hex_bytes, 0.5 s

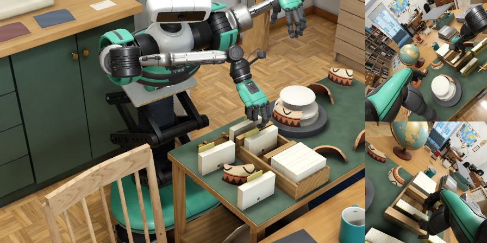R 211 1095 1571, 0 100 0, 58 0 -81, 30, tips 15 25 124, 23 69 125, 6 69 125, -10 40 66, -22 39 60. L 318 912 1848, 0 100 0, -46 0 89, 96, tips 15 12 123, 21 -106 124, 4 -106 125, -13 -107 122, -28 -104 102. Base. Camera 1235, -1 57 82, 100 2 0

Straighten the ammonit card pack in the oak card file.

80F7F68028047FB7BFAFA800800800800800800800800800800800800800800800800800800800800800000800800800800800800800800800800800800800800800800800800
